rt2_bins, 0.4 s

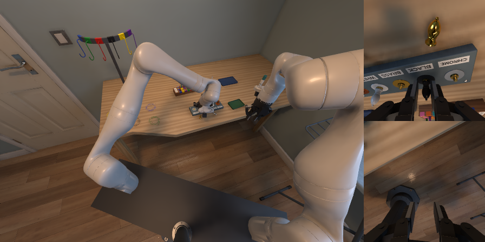R 550 -233 156, -1 0 -100, 14 -99 -1, 30. L 646 65 50, 47 16 -87, -30 95 1, 19. Camera 14 21 717, 57 17 -81, 29 -96 0

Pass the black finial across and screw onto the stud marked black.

0 128 128 128 128 128 128 166 137 139 128 128 129 155 202
